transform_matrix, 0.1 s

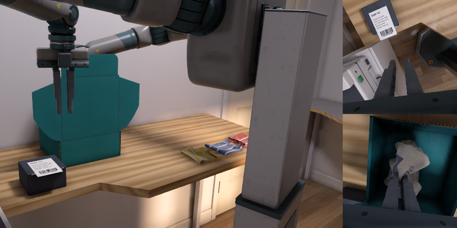R 673 58 146, 4 14 -99, -29 -95 -14, 6. L 398 302 291, 0 0 -100, -50 -87 0, 18. Base. Camera -346 867 547, 54 -80 -27, -82 -57 6
right matrix: 0.956 -0.291 0.044 0.673 -0.295 -0.946 0.136 0.058 0.002 -0.143 -0.990 0.146; gripper: 0.006
left matrix: 0.865 -0.501 0.000 0.398 -0.501 -0.865 -0.002 0.302 0.001 0.001 -1.000 0.291; gripper: 0.018
base: 0.000 0.000 0.000

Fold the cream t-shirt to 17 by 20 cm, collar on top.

right matrix: 0.955 -0.289 0.061 0.679 -0.295 -0.934 0.200 0.074 -0.001 -0.209 -0.978 0.194; gripper: 0.004
left matrix: 0.866 -0.501 0.000 0.398 -0.501 -0.866 -0.002 0.303 0.001 0.002 -1.000 0.291
